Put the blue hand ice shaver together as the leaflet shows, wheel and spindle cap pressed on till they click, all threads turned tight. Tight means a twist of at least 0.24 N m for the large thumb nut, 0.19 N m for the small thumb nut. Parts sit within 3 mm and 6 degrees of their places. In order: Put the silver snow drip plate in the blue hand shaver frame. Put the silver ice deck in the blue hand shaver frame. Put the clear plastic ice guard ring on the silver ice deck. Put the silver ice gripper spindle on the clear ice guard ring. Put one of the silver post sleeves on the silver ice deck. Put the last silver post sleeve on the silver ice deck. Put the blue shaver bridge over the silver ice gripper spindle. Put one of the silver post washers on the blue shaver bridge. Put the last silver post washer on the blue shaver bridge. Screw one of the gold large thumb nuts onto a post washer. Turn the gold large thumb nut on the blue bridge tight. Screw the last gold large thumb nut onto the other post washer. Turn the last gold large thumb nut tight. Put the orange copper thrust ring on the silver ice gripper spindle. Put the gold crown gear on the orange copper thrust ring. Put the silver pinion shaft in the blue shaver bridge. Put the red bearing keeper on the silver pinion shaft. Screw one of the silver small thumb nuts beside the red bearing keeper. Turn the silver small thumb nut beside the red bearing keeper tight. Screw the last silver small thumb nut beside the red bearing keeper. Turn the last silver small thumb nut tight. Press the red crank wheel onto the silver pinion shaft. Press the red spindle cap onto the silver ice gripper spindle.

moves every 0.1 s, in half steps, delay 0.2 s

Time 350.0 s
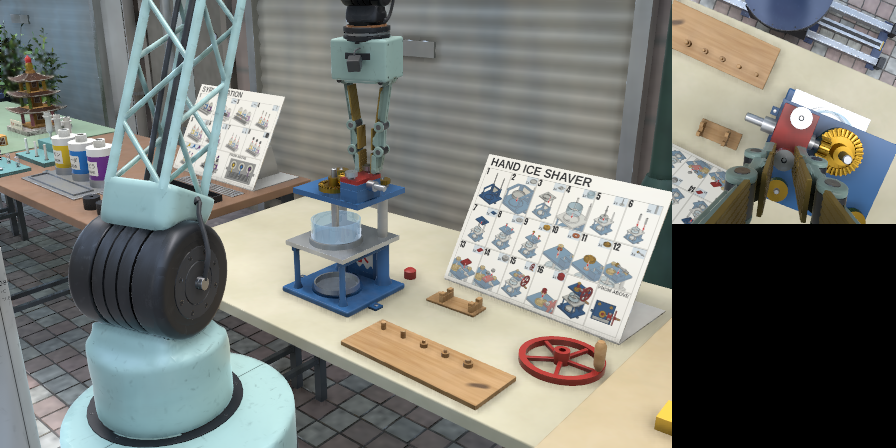C520 R514594598500600500417500555022e472441512

R500500500500582500500
R500500500500582500500
R500500500500582500500
R500500500500584500500
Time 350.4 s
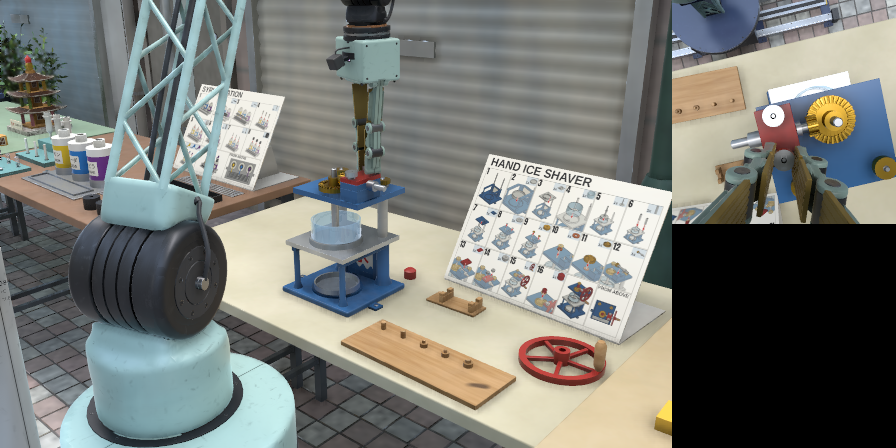C520 R514595598500600500465500594022e473441512

R500500500500584500500
R500500500500582500500
R500500500500582500500
R500500500500584500500
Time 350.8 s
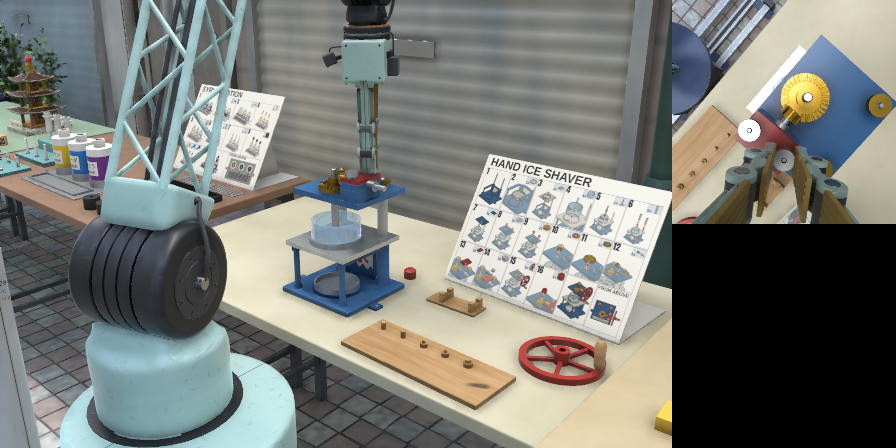C520 R514595598500600500526500597022e473441512

R500500500500584500500
R500500500500582500500
R500500500500582500500
R500500500500582500500
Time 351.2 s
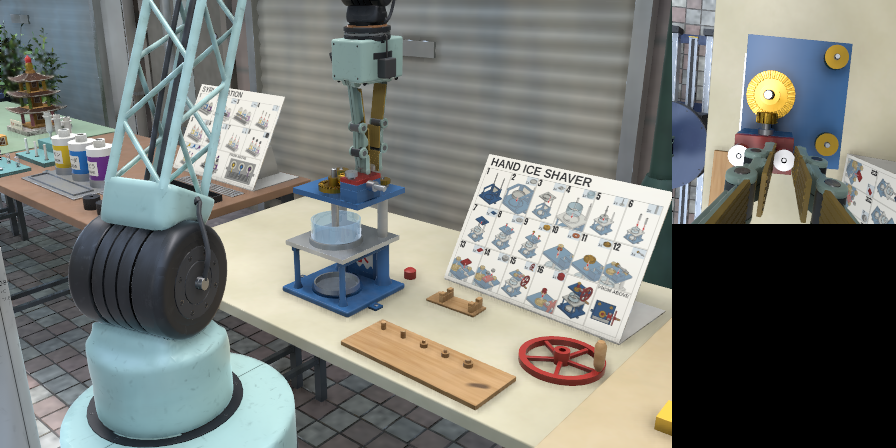C520 R514595598500600500577500563022e473441512

R500500500500582500500
R500500500500584500500
R500500500500574500510
R500500500500542500500
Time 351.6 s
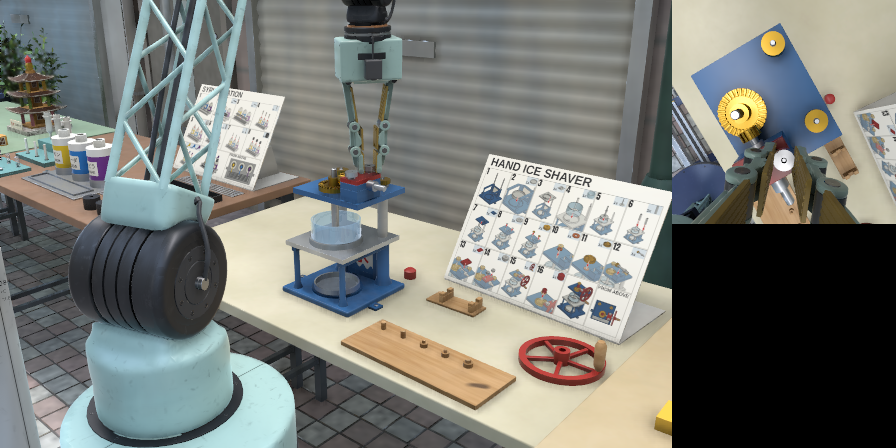C520 R514595598500600500600500507022e473441512

hold
hold
R500500500500488500500
R500500500500458500500
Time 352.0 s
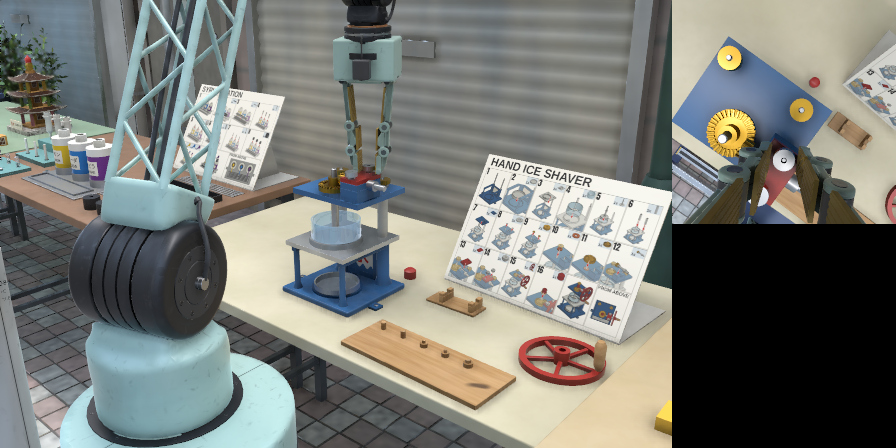C520 R514595598500600500596500473032e473441512

R500500500500430500500
R500500500500418500500
R500500500500416500500
R500500500500416500500
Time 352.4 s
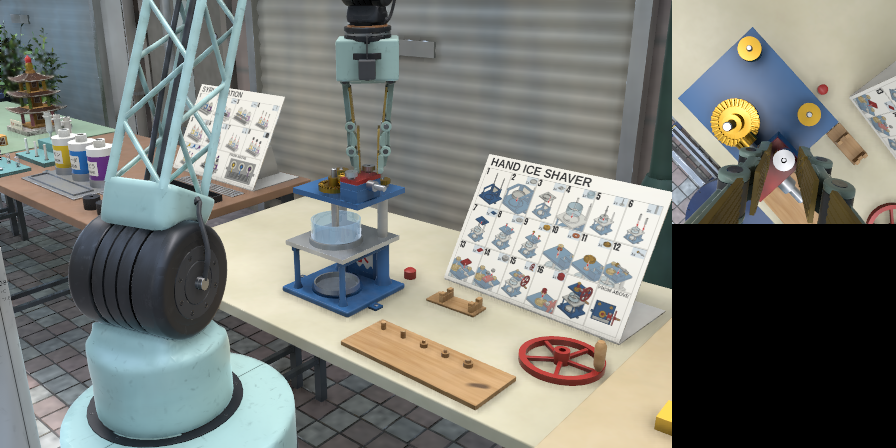C520 R514595598500600500600500501032e473441512

R500500500500418500500
R500500500500418500500
R500500500500418500500
R500500500500418500500
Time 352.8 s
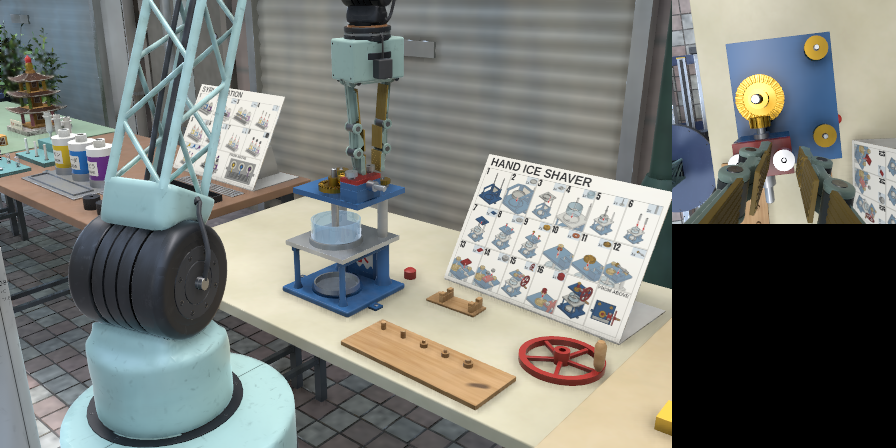C520 R514595598500600500581500559032e473441512

R500500500500416500500
R500500500500416500500
R500500500500418500500
R500500500500418500500
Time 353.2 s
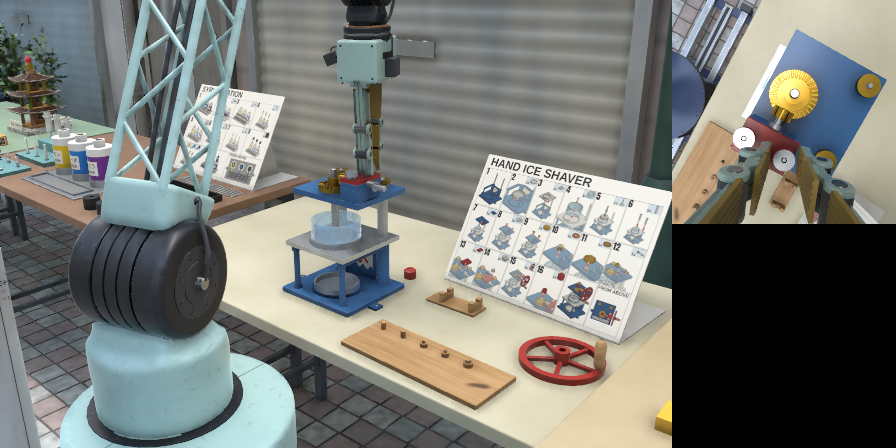C520 R514595598500600500531500595032e473441512

R500500500500418500500
R500500500500418500500
R500500500500418500500
R500500500500416500500
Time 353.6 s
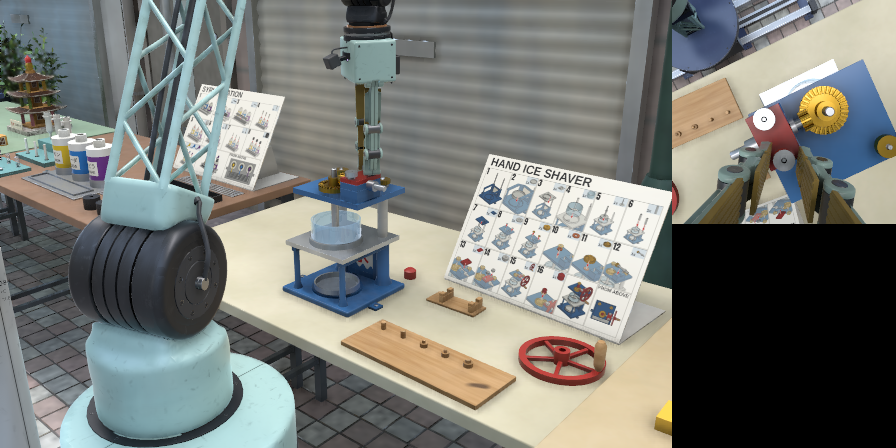C520 R514595598500600500470500596032e473441512

R500500500500416500500
R500500500500418500500
R500500500500418500500
R500500500500418500500
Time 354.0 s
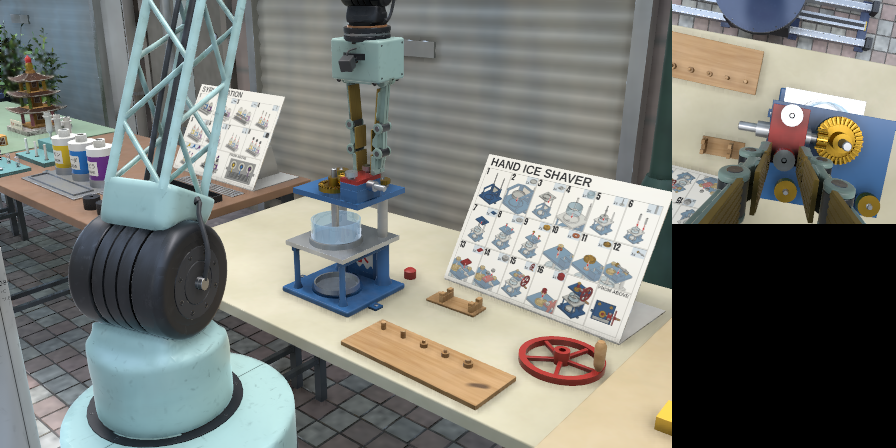C520 R514595598500600500420500560032e473441512

R500500500500418500500
R500500500500418500500
R500500500500418500500
R500500500500416500500
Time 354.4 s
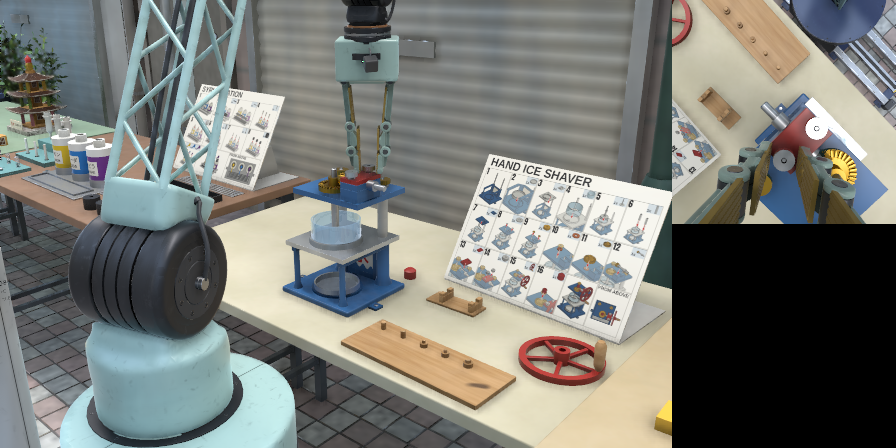C520 R514595598500600500400500503032e473441512

R500500500500416500500
R500500500500418500500
R500500500500418500500
R500500500502418500500
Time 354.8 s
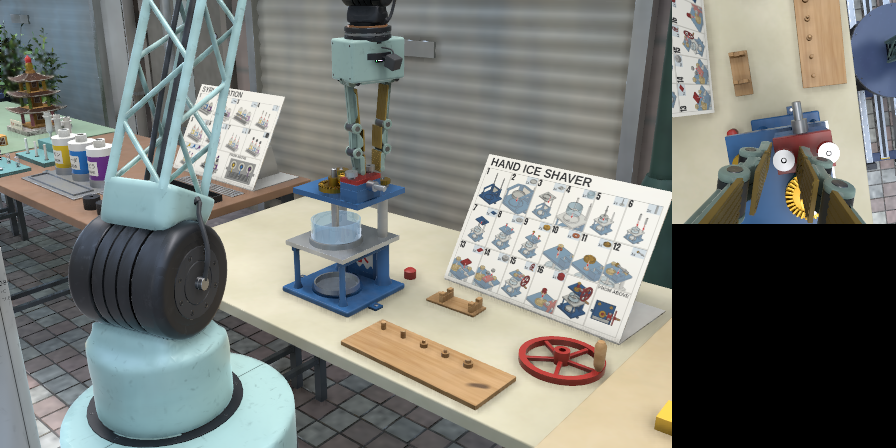C520 R514595598500600500417500444032e473441512

R500500502502418500500
R500500500500418500500
R500500500500418500500
R500500500500416500500
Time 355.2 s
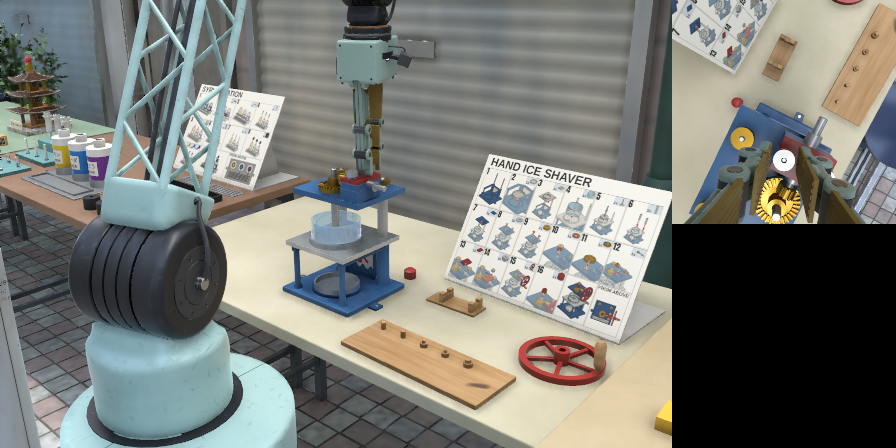C520 R514595598500600501465500406032e473441512

R500500500500416500500
R500502500500418500500
R500500500500418500500
R500500500500418500500
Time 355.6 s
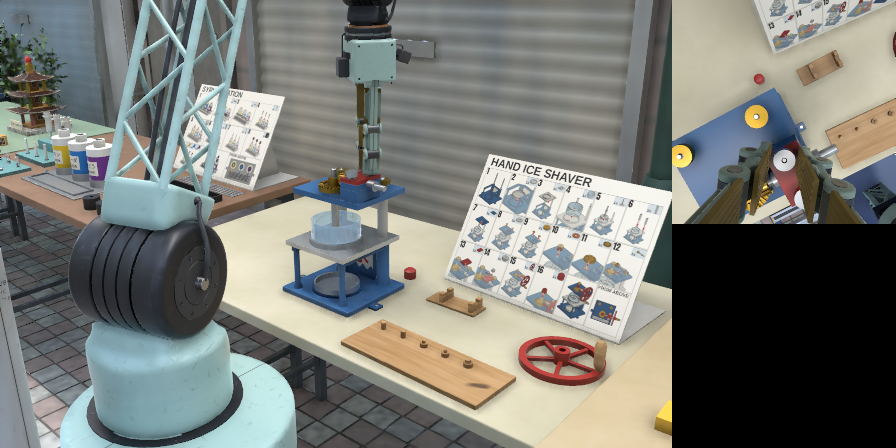C520 R514595598499600500526500404032e473441512

R500500500500434500482
R500500500500466500500
hold
hold
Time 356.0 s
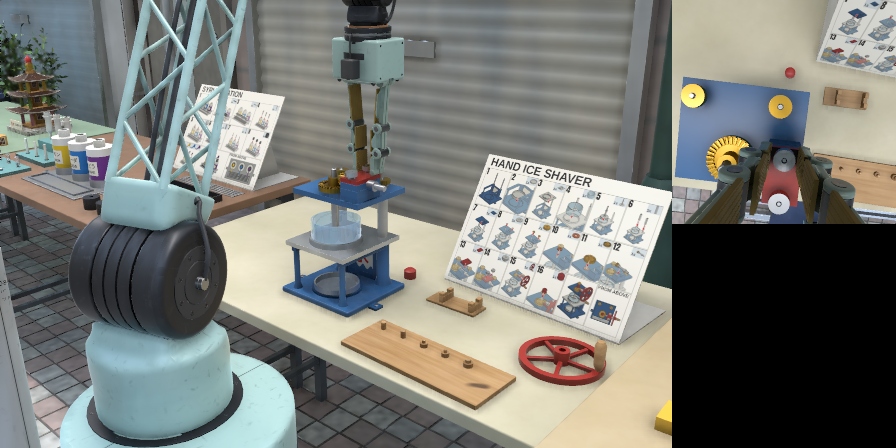C520 R514595598499600500574500433032e473441512

hold
hold
hold
hold
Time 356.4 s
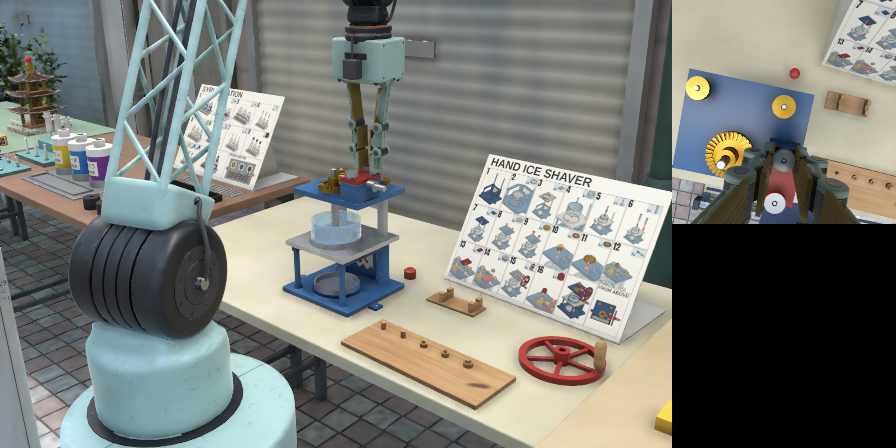C520 R514595598499600500577500436023e473441512

R500500500500534500500
R500500500500568498500
R500500500500582498500
R498500500500582500500
R498500500500582502500
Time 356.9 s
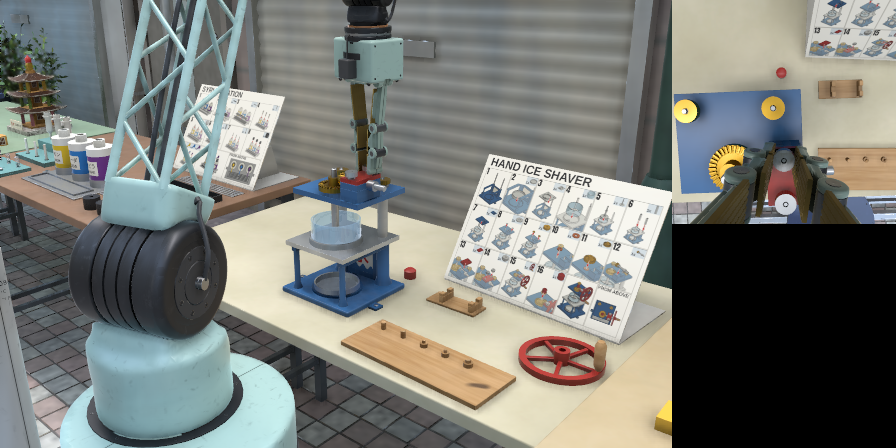C520 R514595598500600500553500415023e473441512

R498500500500584500500
R500500500500584500500
R500500500500582500500
R500500500500582502500
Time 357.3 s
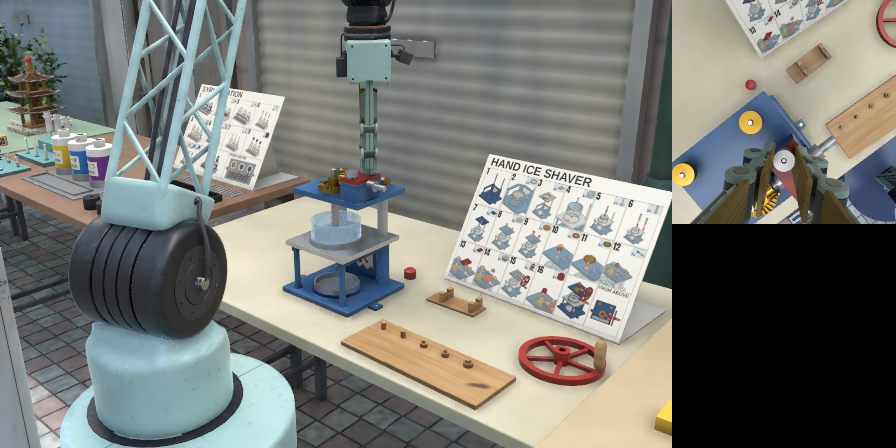C520 R514595598500600500493500400023e473441512

R498500500500584500500
R498500500500584500500
R498500500500582500500
R500500500502582502500
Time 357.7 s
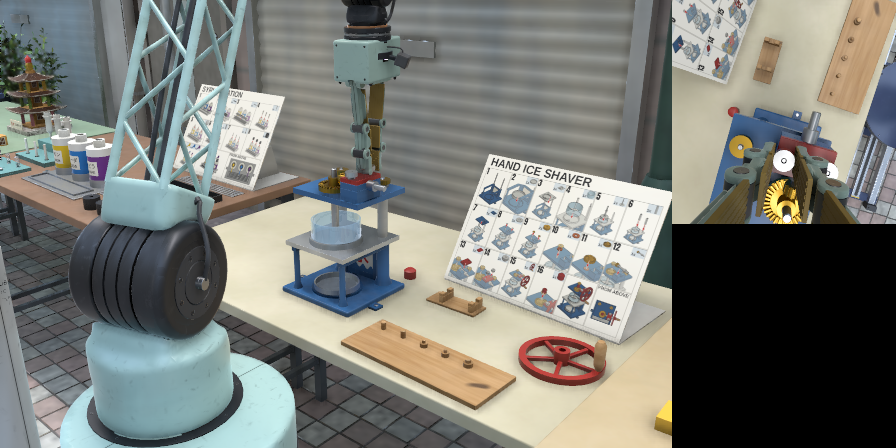C520 R514595598500600500436500423023e473441512

R500500500502582502500
R500500502500582500500
R500500502498582500500
R500500502500584500500
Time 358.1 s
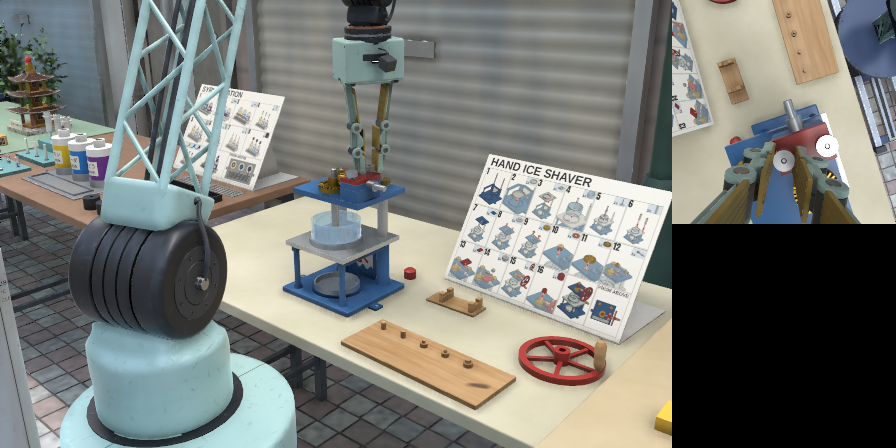C520 R514595598500600501403500474023e473441512

R500500500502584500500
R500500502502582500500
R500500502500582500500
R500500502500582500500
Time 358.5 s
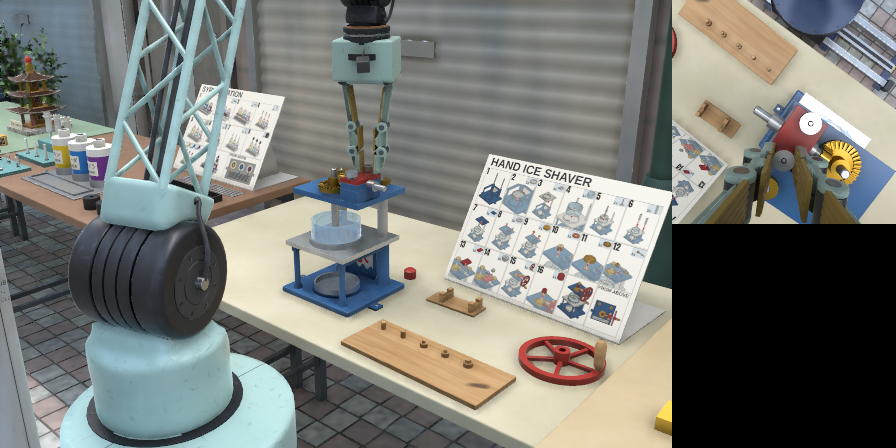C520 R514595598500600500406500535023e472441512

R500500502500582500500
R500500502500584500500
R500500500500584500500
R500500500500582500500
